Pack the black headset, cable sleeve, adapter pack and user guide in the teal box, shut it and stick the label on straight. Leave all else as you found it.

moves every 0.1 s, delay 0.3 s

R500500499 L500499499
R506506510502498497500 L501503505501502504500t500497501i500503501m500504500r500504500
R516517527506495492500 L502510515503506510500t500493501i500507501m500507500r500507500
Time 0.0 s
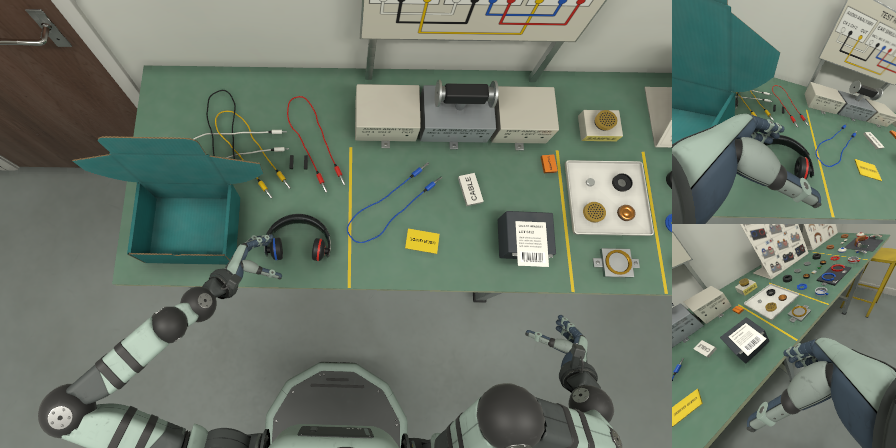C574 R612761271450562561587539531081t513490603i518589604m503590605r489590602e563685233 L465769309588547512527474407081t513510603i518411604m503411605r489410602e380731231

R521523541509493489500 L504515522505509514500t500490501i500510501m500510500r500510500
R519523548511494488500 L505516524505510515500t500489500i500511500m500511500r500511500
R513518551512494488500 L504515523505509515500t500489500i500510500m500511500r500511500
R506513551514495488500e515523525 L502515522505509515500t500489500i500511500m500512500r500511500
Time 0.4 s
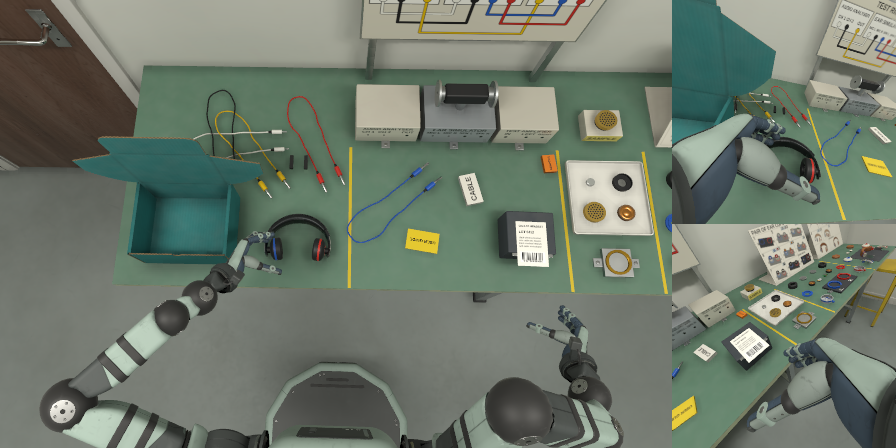C574 R617766280452562562588529539081t513490603i518589604m503590605r489590602e571689238 L465773314582556508523480405074t513504605i518418606m503417605r489417602e384728236

R499508552515496488500 L502514522506509515500t500496500i500502500m500504500r500506500
R494504554516498488500 L502515522505509515500t500488500i500506500m500503500r500506500
R489500555516499489500 L503516523505509514500t500499500i500501500m500501500r500501500
R485497553515500491500 L503516523505509514500t500496500i500504500m500505500r500504500
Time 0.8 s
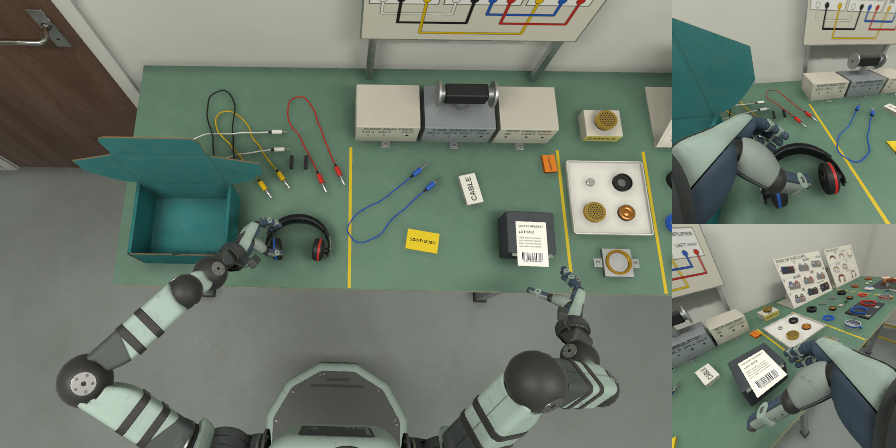C574 R620772303457557570587506549081t513490603i518589604m503590605r489590602e578698247 L466780324569572502512491401050t513492605i518430606m503430605r490429602e392723246

R479495550513501493500 L504518522504507512500t500493499i500504499m500503499
R472494547511501495500 L507520522503505508500t501479496i500512499m500506499
R466497535505498498500 L509523522502503504500t499500500i500502500m500502500
R463504520498494502500e479502508 L510526523501501502500t500506501
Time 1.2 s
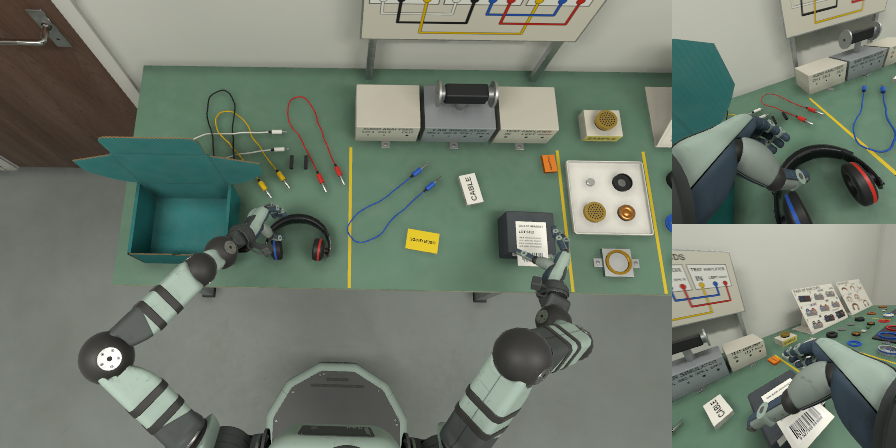C574 R613771328464545581586483548081t513490603i518589604m503590605r489590602e574705256 L468789335552585499500499400039t513485604i518434605m503433605r490433602e402721256

R469508501492490504500 L508520516
R479510484490486505500 L505508507
R489508469490484504500 Li500499500
R496506458491483503500
